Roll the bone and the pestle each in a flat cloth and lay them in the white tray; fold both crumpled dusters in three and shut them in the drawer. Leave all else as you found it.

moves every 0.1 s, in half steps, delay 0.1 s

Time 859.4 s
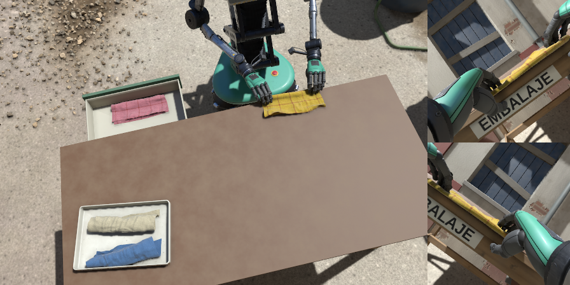C565 R534841459535565433530424443034t515523625i521573625m504572626r488568622l472565609e455822569 L584839469495565424505576565034t515478624i521429625m504429626r488431622l472428610e599824605

R502496500t499505500i500495500m500494500r500494500l500495500 L500496500i500506500m500505500r500506500l500505500
R502496500t499505500i500494500m500493499r500494499l500495500 L500496500t500496500i500506500m500505500r500506499l500505500
R502496502t500505500i500494500m500493499r500493499l500495500 L498496502t500496500i500506500m500505500r500506499l500506500
R502496502t500505500i500494500m500493499r500493499l500495500 L498496502t500496500i500507499m500506499r500506499l500506500
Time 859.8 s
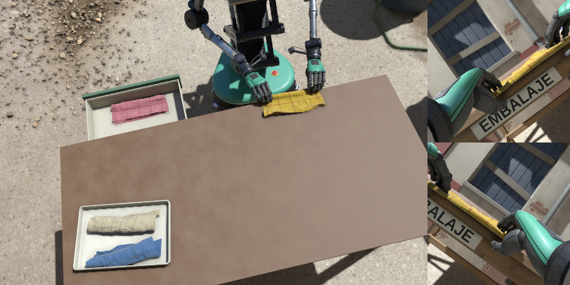C565 R534840459535565433530424443023t515529625i521568626m504566626r488563622l472559609e454822568 L584838469495565424505576565025t515474624i521434626m504434626r488437622l472434610e599824605

R502496502t500505500i500493500m500494500r500494500l500495500 L498496502t500496500i500507499m500506499r500505500l500506500
R502494502t500505500i500493500m500494500r500494500l500495500 L498494502t500496500i500507500m500505500r500505500l500506500
R500492502t500506499i500492499m500493499r500494499l500495500 L498492502t500496500m500505500r500505500l500506500
R500494500t500506500i500491499m500493499r500493499 L500492502t500496500i500506500m500505500r500506500l500506500
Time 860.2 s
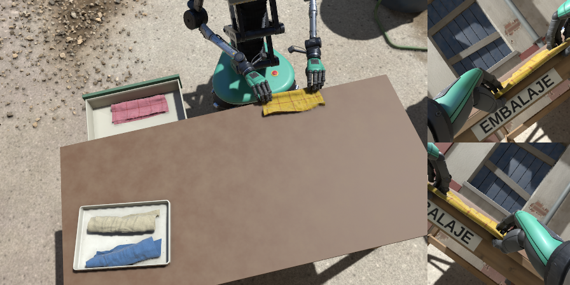C565 R534838459535565433530424443011t515535625i521561626m504561626r487556622l472553609e453821568 L583837469495565424505576565014t515469624i521441626m504440625r488442622l472442610e599824605

R500494500t500505500i500492499m500493499r500494499 L500494500t500496500i500508499m500505500r500506500l500506499
Rt500506500i500492499m500493499r500495500 L500496500t499495500i500508499m500505500r500506499l501506499
Ri499491498m501493499r500496500 Lt499495500i499508498m500506500r500506499
Rt500504499i499496499m501492499 Lt500493500i499507498m500506500
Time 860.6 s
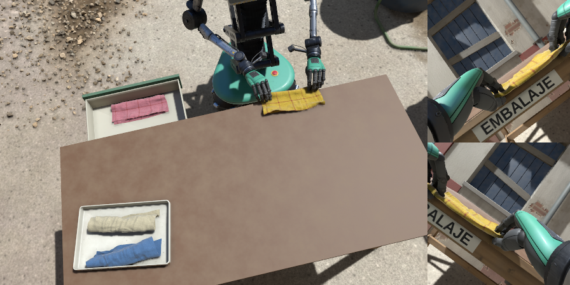C565 R534837459535565433530424443004t515537626i522556627m503555626r487550622l472549609e452821567 L583836469495565424505576565005t515466625i522446627m504445626r487449622l472449609e599824605

Rt500508497i499494498m501496498 Lt500496499i499504499m500507499
Rt501514496i499491497m500495497 Lt500491497i499506498m501504498
Rt501519494i499489496m500495496 Lt501485496i499509497m501505497
Rt502521494i499488496m500493497 Lt501479494i499511496m501506497
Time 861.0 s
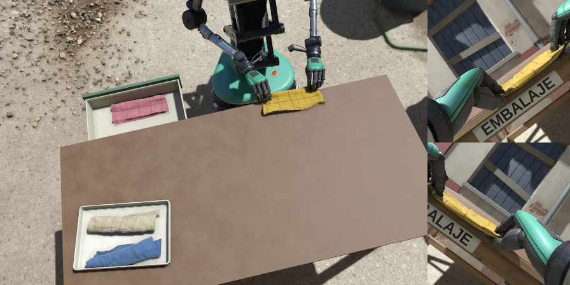C565 R534837459535565432530424443003t515537626i521555627m504554627r487548622l472549609e452821567 L583835469495565424505576565003t515467626i521449626m504448627r487451622l473451609e599824605

Rm501493497
Lt501481494
hold
Rt502518493
R502502500 L500502500
R502498500502500500500 L500498500
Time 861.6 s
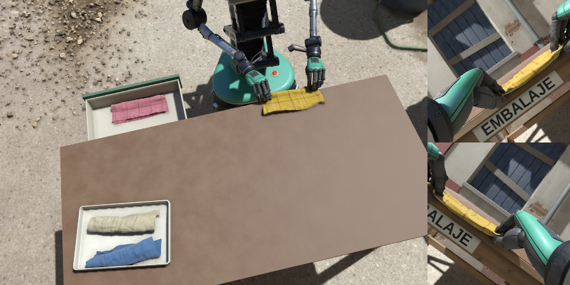C565 R534837459535565432530424443001t515539626i521556627m504555627r487548622l472549609e452821567 L583835469495565424505576565001t515465626i521449626m504448627r487451622l473451609e599824605

R500492502 L500492502502500500500
R500486502502500500500 L500484502
R499476504504500501500 L500476502504500501500
R500468502 L500468502504500499500
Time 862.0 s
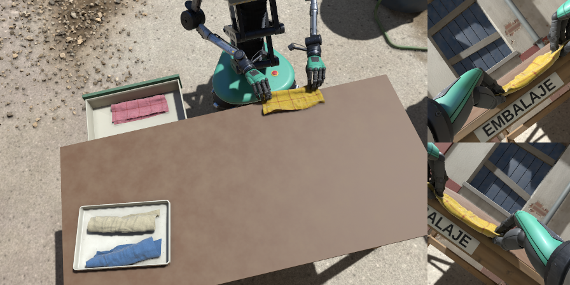C565 R534835460535565433530424442000t515539625i521554627m504554627r487547622l472549609e450820566 L583833470495566425504576565001t515464626i521449626m504448627r487453622l473451609e600823605

R498464502505500503500 L498464502506500499500
R498464502505500503500 L498462502506500499500
R498460502505498503500 L498460502506500499500
R500460502507498504500 L498460502506500499500
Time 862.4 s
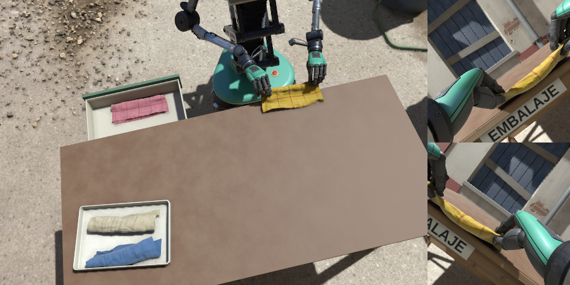C565 R534828460534568435531427439000t515539625i521554627m504554627r487547622l472549609e444816559 L583826470495569427505573569001t515464626i521449626m504448627r487453622l473451609e604822604

R497460504507500504500 L497462504508500500500
R495462505507500504500 L495462503508502500500
R493464507507500504500e473470470 L495462505508502500500
R492462509509500504500 L493462507510500500500
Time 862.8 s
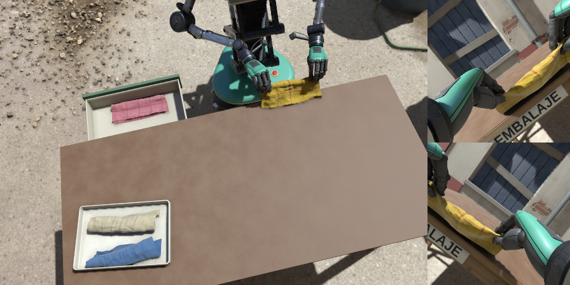C565 R533820461532572439533431436000t515539625i521554627m504554627r487547622l472549609e439811553 L582819471495573431505569572001t515464626i521449626m504448627r487453621l473451609e608821601

R490466510509500504500 L490466510510500500500
R487470514507498504500 L485470513508500500500
R482480519507500506500 L480478518508500500500
R477486522507500504500 L475486521508500500500
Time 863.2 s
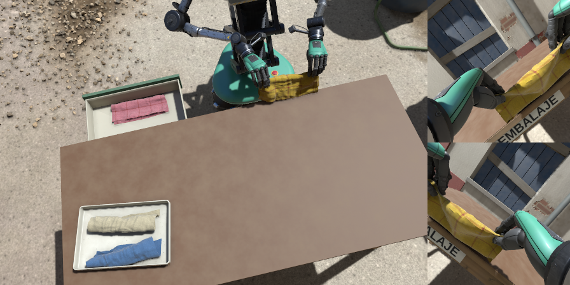C565 R530814463530577443536436432000t515539625i521554627m504554627r487547622l472549609e434805549 L580813473495577436505564577001t515464626i521449626m504448627r487453621l473451609e611820598

R472492525505500503500 L470492525506500499500
R470496527505500503500 L470494527506500499500
R472496527505500503500 L472496527506500499500
R475498523 L475498521
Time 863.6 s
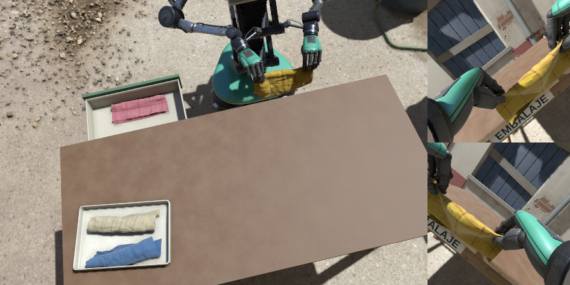C565 R525813469528580447537440429000t515539625i521554627m504554627r487547622l472549609e428801550 L574811479496580440505560580001t515464626i521449626m504448627r487453621l473451609e608821599

R483498515504500503500 L483498515504500499500
R488500508 L490500510
R495498503 L495498505
hold
